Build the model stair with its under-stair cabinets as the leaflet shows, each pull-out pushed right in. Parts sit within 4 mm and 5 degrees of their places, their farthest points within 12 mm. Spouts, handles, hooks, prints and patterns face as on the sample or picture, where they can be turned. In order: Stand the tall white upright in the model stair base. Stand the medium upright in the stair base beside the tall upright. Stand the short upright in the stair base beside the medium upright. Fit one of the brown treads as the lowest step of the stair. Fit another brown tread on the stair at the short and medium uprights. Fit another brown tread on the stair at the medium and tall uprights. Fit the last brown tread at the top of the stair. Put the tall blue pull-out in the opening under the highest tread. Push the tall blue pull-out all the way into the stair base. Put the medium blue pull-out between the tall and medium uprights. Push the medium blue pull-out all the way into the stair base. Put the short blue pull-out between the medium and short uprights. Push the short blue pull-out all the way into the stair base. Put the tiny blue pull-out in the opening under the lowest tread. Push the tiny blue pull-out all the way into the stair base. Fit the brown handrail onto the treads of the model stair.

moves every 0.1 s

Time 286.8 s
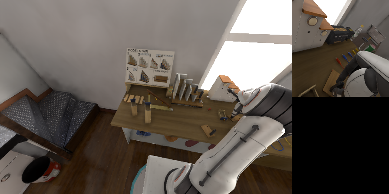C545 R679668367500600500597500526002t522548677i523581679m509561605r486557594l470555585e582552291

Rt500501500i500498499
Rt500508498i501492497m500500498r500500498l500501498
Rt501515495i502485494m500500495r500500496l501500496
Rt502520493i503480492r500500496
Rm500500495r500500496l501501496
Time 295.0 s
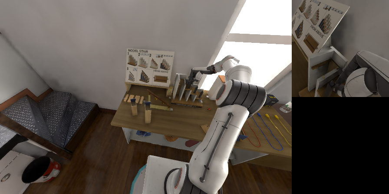C545 R592635423471595492467498594000t524557676i524573678m509562601r486557590l470556581e575561310

R498514500t498506497i501494497m500500499r500500499l501500499
R500501500501500500500t498491500i499514502m500500503r500500503l500500502
R502490501t497479501i498522501m500500507r500500503
R505479500t498479501i498525502m500499505r500500503l500500504
R513469489501501499500i498515499m500500503r500500503
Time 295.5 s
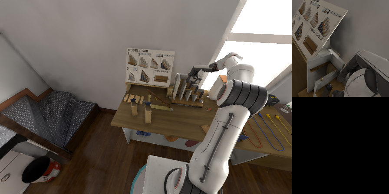C545 R593630422471595492467497594015t521540676i522592679m509562605r486557591l470556582e576560308

R519466476501502497500t500495500i499506499
R524470462501502496500t500499500l500499501
R525480452501502495500
R522495446501502495500t500501500
R517507443501502494500
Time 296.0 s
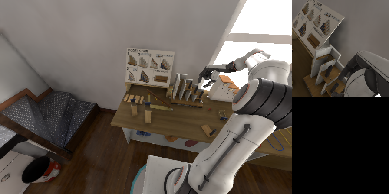C545 R607619400479598497471496596023t521536676i521597679m509562605r486557594l470555584e572548292

R513518443500501494500
R510523443500501493500
R508527444500502493500
R506527444499502494500
R505528444499502494500
